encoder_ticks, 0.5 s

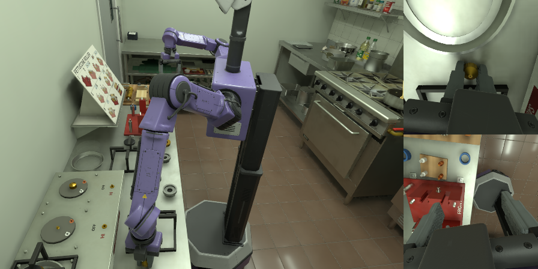R joints 155 84 42 124 60 125 -126, 386 -350 248, 0 0 -100, -87 -50 0, 94. L joints 137 37 -51 100 40 -36 13, 264 630 15, 0 0 -100, 100 -2 0, 23. Torso joints 795. Base. Camera 122 1042 771, 2 -84 -55, -99 -9 9
3807,3004,2532,3457,2731,3475,620,94,3607,2465,1464,3185,2500,1638,2195,23,795,0,0,2048

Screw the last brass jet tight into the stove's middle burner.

3805,3002,2532,3456,2734,3473,622,94,3607,2343,1457,3161,2549,1506,2415,0,795,0,0,2048
